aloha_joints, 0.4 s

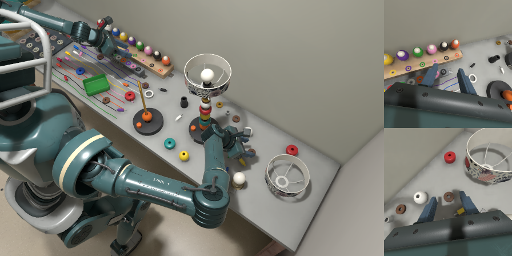R joints 98 75 -124 110 -148 63 99, 490 -478 64, 54 -46 -71, -64 -77 1, 55. L joints 112 53 -123 117 -120 35 51, 531 163 160, 61 -35 -71, -50 -87 0, 47. Torso joints 323. Base. Camera -42 -616 1026, 42 32 -85, 60 -80 -1
[1.957, 0.933, -2.145, 2.034, -2.099, 0.617, 0.893, 0.43, 1.718, 1.310, -2.169, 1.918, -2.580, 1.100, 1.727, 0.50, 0.323, 0.000, 0.000, 0.000]

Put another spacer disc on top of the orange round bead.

[1.957, 0.933, -2.145, 2.034, -2.099, 0.617, 0.893, 0.43, 1.630, 1.233, -2.170, 1.785, -2.605, 1.006, 1.780, 0.50, 0.323, 0.000, 0.000, 0.000]
